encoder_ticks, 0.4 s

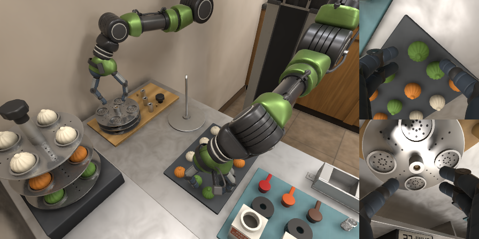R joints 1 24 74 -3 -59 -147, 694 -197 117, 7 30 -95, -89 45 8, 53, tips 0 -36 146, 12 34 147, -12 34 147. L joints 8 23 68 34 -67 121, 651 245 62, 0 0 -100, 72 -70 0, 54, tips 0 36 146, 12 -35 147, -12 -35 147. Torso joints 762. Base. Camera 876 417 575, -44 -57 -70, -77 64 -3
2062,2320,2892,2014,1377,378,53,0,-36,146,12,34,147,-12,34,147,2141,2305,2820,2431,1283,3421,54,0,36,146,12,-35,147,-12,-35,147,762,0,0,2048

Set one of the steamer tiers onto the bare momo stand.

2065,2316,2880,2020,1401,381,40,0,-27,145,12,27,146,-12,27,146,2140,2307,2817,2428,1284,3424,44,0,31,145,12,-31,146,-12,-31,146,762,0,0,2048
